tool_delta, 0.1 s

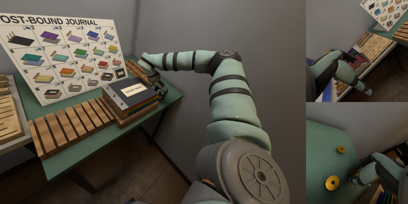R 124 397 449, 0 100 0, 96 0 -29, 9, tips 13 24 104, 12 56 105, 5 37 56. L -385 177 -74, 0 100 0, 68 0 -73, 81, tips 13 10 103, 18 -89 104, 3 -90 105. Base. Head -44 31. Camera 410, 16 69 71, 98 -22 0

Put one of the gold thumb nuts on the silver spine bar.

R499498468500500496491t501513496i502486496m500500498 L500499500 B500500500
